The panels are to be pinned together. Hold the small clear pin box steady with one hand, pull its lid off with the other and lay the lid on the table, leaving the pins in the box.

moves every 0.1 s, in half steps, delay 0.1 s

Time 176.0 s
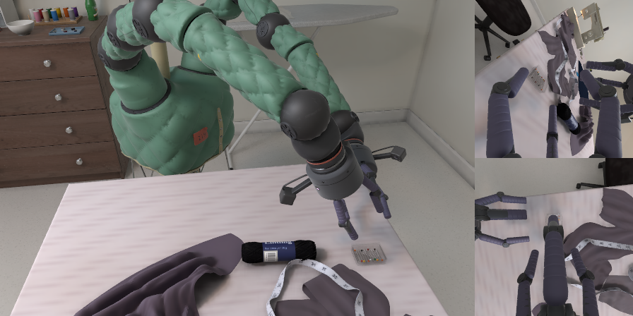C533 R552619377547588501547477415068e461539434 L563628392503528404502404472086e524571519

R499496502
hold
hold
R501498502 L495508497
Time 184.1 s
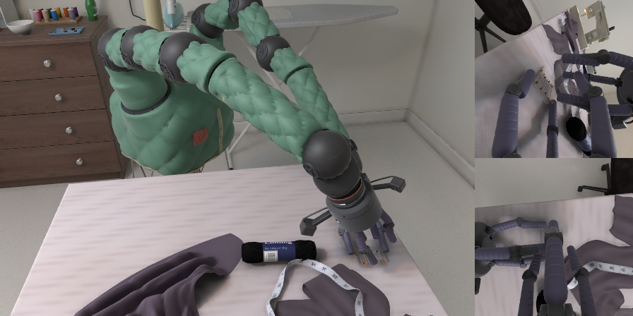C533 R561634374549587503548476416052e471560433 L561639379505527404501404473067e523584508

R454462457
R437454477
R428454502499500502500 L493506506
R423462530500500506500
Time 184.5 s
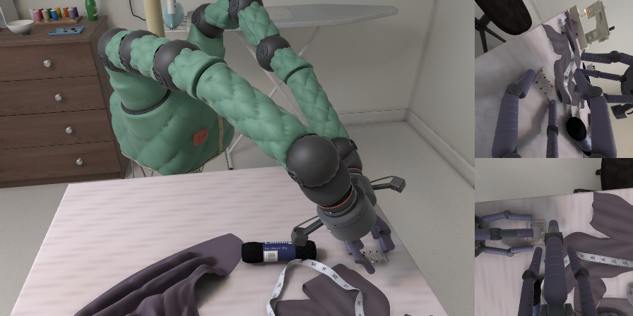C533 R555629365552585503547474416052e467560430 L561639379505527404501404473067e523584508

R424472553499500513500 L495506506
R429482571500500515500 L495504506
R436490581501500516500
R441498586501500516500
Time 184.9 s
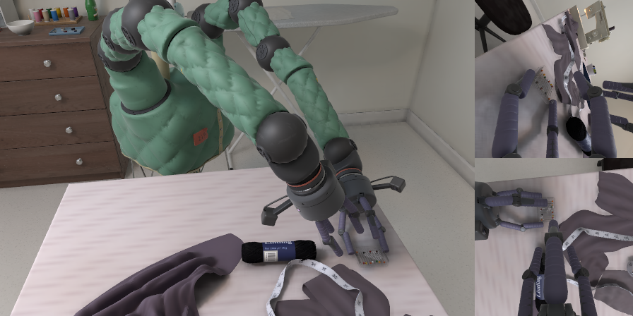C533 R542624373547588502548476416052e456539431 L561639379505527404501404473067e523584508

R444502587501500516500
R452514587500500515500 L495502506
R462528584500498515500
R476546576500498515500
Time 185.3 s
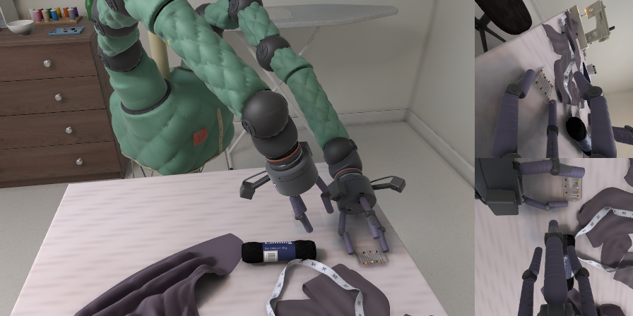C533 R532625388539592502550481415052e449526437 L561639379505527404501404473067e523583508

R490560559498500515500 L495500506
R497564540499500513500
R501560525
R500546515
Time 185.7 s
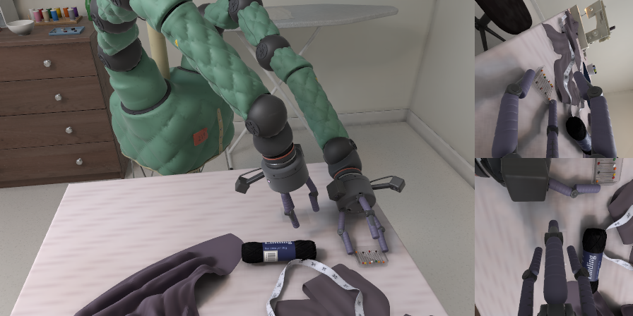C533 R529635399531595502552485416052e451526439 L561639379505527404501404473067e523583508

R500532506
R499516504498500501500
hold
hold
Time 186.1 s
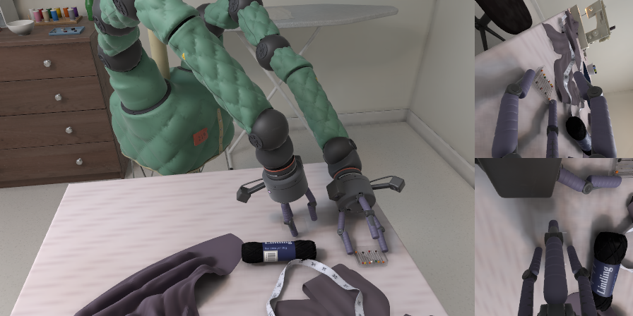C533 R529642400530596502552486416052e453529438 L561639380505527404501404473067e523583508

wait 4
R501500504500500500515 L499500504500500500513
hold
hold
hold
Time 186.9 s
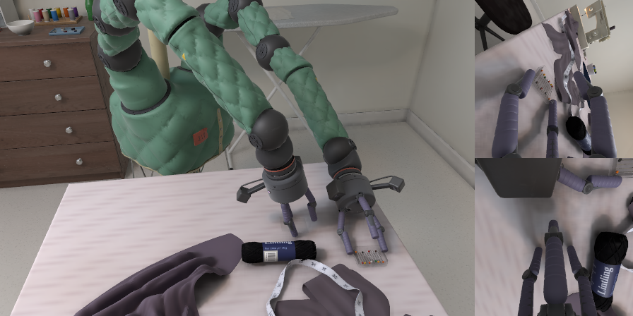C533 R529642400530596502552485416052e453529438 L561639380505527404501404473067e523583508

R499500502
hold
L498502507
R496490501 L497500511
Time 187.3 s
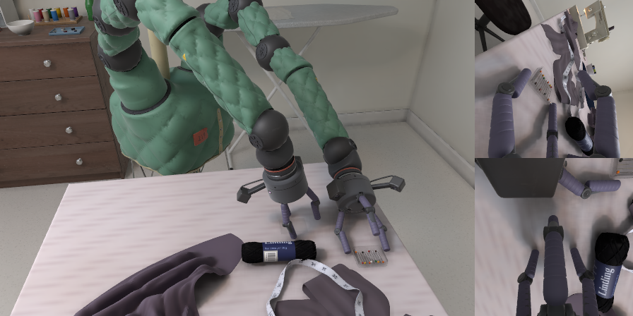C533 R529642401530596502552485416067e454529438 L561639379505527404501404473080e523583508

R492480502 L497494520
R486458502 L495482535
R480436504500500500535 L495470549501500502522
R475416507 L496450559
